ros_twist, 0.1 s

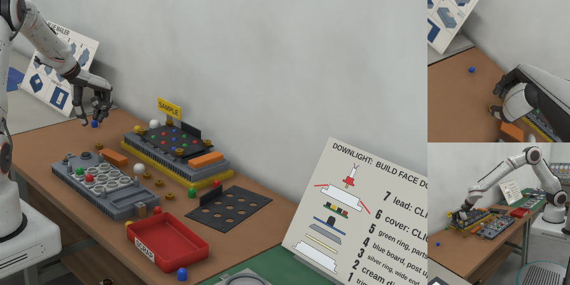R 622 415 103, -1 -1 -100, 100 6 -1, 30, tips 21 40 177, 34 92 178, 8 92 178, -14 57 94, -30 55 84. Base. Camera -459 -1275 909, 64 65 -41, 72 -69 1

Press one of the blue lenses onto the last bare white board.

twist: {linear: {x: 0.138, y: 0.189, z: -0.006}, angular: {x: 0.02, y: 0.00, z: 0.48}}
gripper: {position: 0.031}
thumb: {thumb_x: 0.000, thumb_y: 0.000, thumb_z: 0.000}
index: {index_x: 0.000, index_y: 0.000, index_z: 0.000}
middle: {middle_x: 0.000, middle_y: 0.000, middle_z: 0.000}
ring: {ring_x: 0.000, ring_y: 0.000, ring_z: 0.000}
little: {little_x: 0.000, little_y: 0.000, little_z: 0.000}
cmd_vel: {linear: {x: 0.000, y: 0.000}, angular: {z: 0.00}}
